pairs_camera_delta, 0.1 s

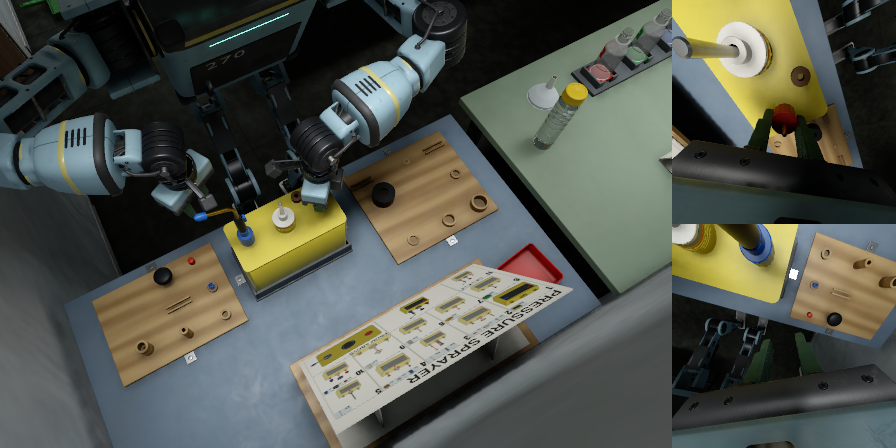R -278 -39 1002, 1 39 92, -52 79 -33, 32. L -31 -52 1038, 1 40 92, 18 -90 39, 30. Base. Camera 1141, 0 -40 -92

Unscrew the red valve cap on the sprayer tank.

R: position x=-1 y=+1 z=+0 | L: position x=-3 y=+1 z=+1 rotation rx=-0.1 ry=-12.1 rz=-26.3 grip=-8 | base forward=+0 left=+0 turn_left=+0.0
